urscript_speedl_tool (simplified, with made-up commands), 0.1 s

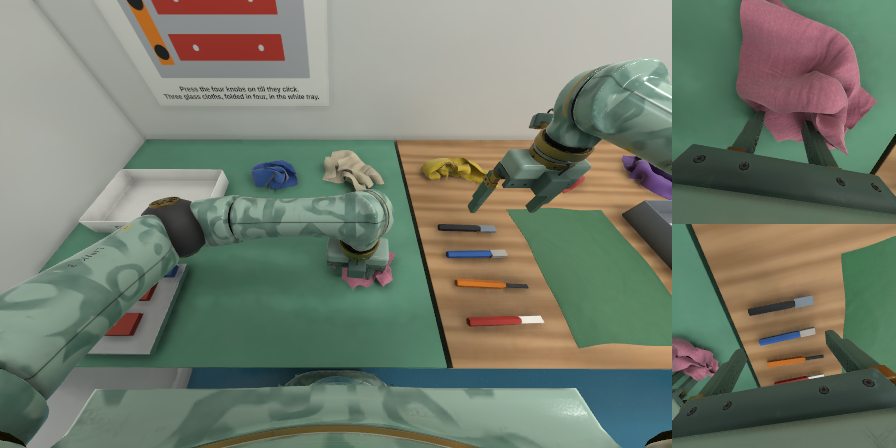R 339 350 290, 0 100 0, 100 0 0, 110. L 40 476 200, 0 100 0, 100 0 -10, 52. Base. Head 0 55. Camera 1292, 0 82 57, 100 0 0

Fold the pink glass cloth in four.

right: speedl(in_tool([0.000, 0.000, 0.000, 0.00, 0.00, 0.00]), a=5)
right: rq_move(0)
left: speedl(in_tool([-0.003, 0.001, 0.010, 0.00, 0.00, 0.00]), a=5)
left: rq_move(134)
set_base([0.000, 0.000, 0.00])
set_head([0.00, 0.00])
